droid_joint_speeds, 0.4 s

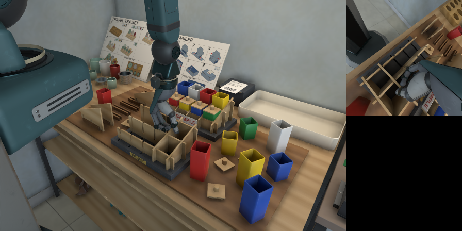R joints 20 51 123 7 -95, 379 -153 86, -15 -58 -80, 20 77 -60, 0, tips 16 34 124, 22 48 107, 4 49 112. Torso joints 748. Base. Camera -184 -377 498, 80 32 -51, 37 -93 0

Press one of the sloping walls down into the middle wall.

[0.00, 0.00, 0.00, 0.00, 0.00, 0.83, -0.003, -0.124, 0.032, 0.004, 0.008, 0.001, -0.003, 0.014, 0.007, 0.000, 0.000, 0.000, 0.000]
